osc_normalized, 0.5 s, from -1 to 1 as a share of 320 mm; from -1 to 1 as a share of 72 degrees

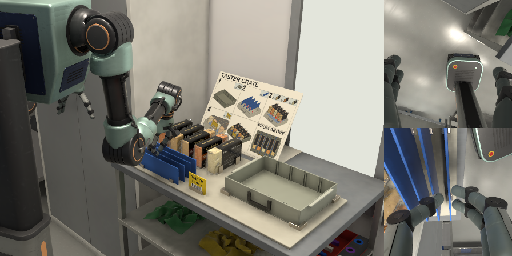R 432 -189 113, 10 24 -96, -92 39 0, 11, tips 0 -15 145, 12 13 146, -12 13 146. L 524 215 160, -1 0 -100, 0 -100 0, 126, tips 0 75 145, 12 -74 147, -12 -74 147. Base. Camera -911 -841 843, 86 33 -40, 36 -93 1

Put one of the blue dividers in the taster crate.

[-0.008, 0.012, -0.089, -0.017, -0.021, -0.007, 0.82, 0.000, 0.000, 0.000, 0.000, 0.000, 0.000, 0.000, 0.000, 0.000, 0.000, 0.000, 0.000, 0.000, 0.000, 0.000, -1.00, 0.000, 0.000, 0.000, 0.000, 0.000, 0.000, 0.000, 0.000, 0.000, 0.000, 0.000, 0.000]
